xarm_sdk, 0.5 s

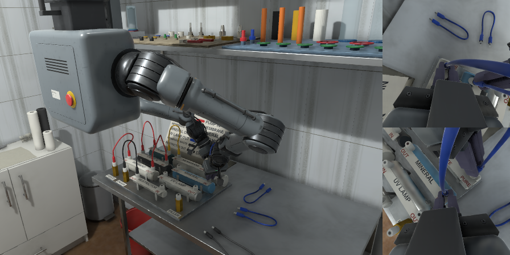R 458 -97 942, 29 52 -81, 87 -49 0, 12. L 551 -83 944, 15 -57 -80, -96 -26 0, 12. Base. Camera -455 -840 1615, 69 64 -35, 67 -74 -3
right.set_servo_cartesian([457.7, -96.6, 941.7, -179.7, -36.4, 60.3])
right.set_gripper_position(107)
left.set_servo_cartesian([550.6, -82.7, 943.7, 179.8, -36.5, -74.7])
left.set_gripper_position(112)
base.move(0.0, 0.0, 0.0)

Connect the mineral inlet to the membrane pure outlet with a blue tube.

right.set_servo_cartesian([456.6, -96.4, 941.4, -180.0, -35.1, 60.5])
right.set_gripper_position(4)
left.set_servo_cartesian([548.8, -81.1, 942.9, 180.0, -34.8, -74.2])
left.set_gripper_position(1)
base.move(0.0, 0.1, 0.0)
